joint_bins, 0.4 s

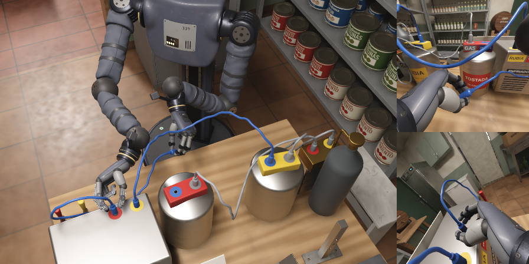R joints 61 0 -52 65 -21 -63 143, 794 11 1068, 84 47 -29, 50 -87 2, 24, tips 16 28 124, 24 67 126, 7 66 126, -10 41 60, -22 40 55. L joints 15 -2 -40 125 -48 -105 87, 495 97 961, 60 -14 -79, -43 -88 -18, 12, tips 13 -32 124, 23 -59 125, 6 -59 126, -10 -43 56, -22 -42 51. Torso joints 687. Base. Camera 1271 391 2165, -58 -16 -80, -28 96 1

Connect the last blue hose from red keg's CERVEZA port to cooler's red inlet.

160 124 121 111 193 97 72 61 127 128 128 128 127 128 128 128 128 128 129 129 129 126 131 127 128 128 128 128 129 129 0 128 128 128 128 128 128 128 128 127 128 128 128 128 128 128 129 128 128 128
